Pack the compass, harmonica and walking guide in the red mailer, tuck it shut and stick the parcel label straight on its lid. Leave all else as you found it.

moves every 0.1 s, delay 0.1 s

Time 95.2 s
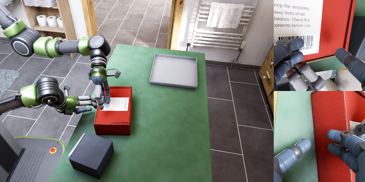C545 R449674402569561540567426498030t500476646i512523647m488523647e339635359 L465659395508588453492454412050t500534646i512468647m488467647e377625456

R479465479 L517481528500499498500m500487500
R483460469 L526482538500499497500m500501499
R487458465500500499500 L531484543500500496500m500509499
R491464469 L533485545501500496500m500510499
R494472475 L532486544501500496500m500507500
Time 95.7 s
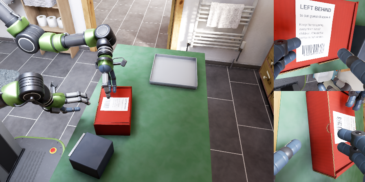C545 R442660393569560540567426498054t500464645i512535647m488535647e333635356 L473653407511588453492454412057t500536646i512465647m488459647e382623459

R496483485 L526488537501500497500m500504500
L520490529
L512494518501500498500
hold
hold
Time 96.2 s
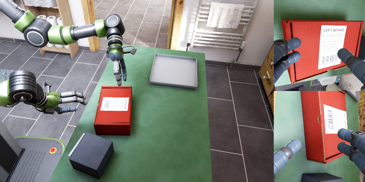C545 R441654388569560541566425498054t500464645i512535647m488535647e333635356 L483649420514588454490455411055t500536646i512465647m488464647e390617463

hold
L499499500
hold
hold
hold
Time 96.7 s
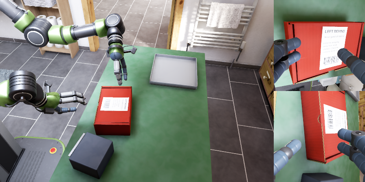C545 R441654388569560540566425498054t500464645i512535647m488535647e333635356 L483649420514588454490455411055t500536646i512465647m488464647e390617464

hold
hold
hold
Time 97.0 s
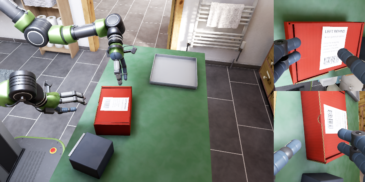C545 R441654388569560540566425498054t500464645i512535647m488535647e333635356 L483649420514588454490455411055t500536646i512465647m488464647e390617464

L499499499
hold
hold
hold
L498499500
hold
hold
L499499500
done
